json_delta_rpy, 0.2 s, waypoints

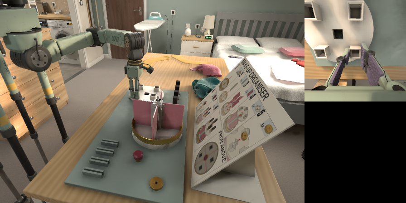R 636 121 52, -1 0 -100, -1 -100 0, 27. Base. Camera 860 -587 458, -17 84 -52, 98 21 1

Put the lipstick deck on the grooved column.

{"arm": {"position": {"x": 2.2, "y": -5.2, "z": 52.0}, "rotation": {"roll": 0.1, "pitch": 0.0, "yaw": -0.5}, "grip": 0.00}, "base": {"forward": -0.3, "left": -0.2, "turn_left": 0.0}}
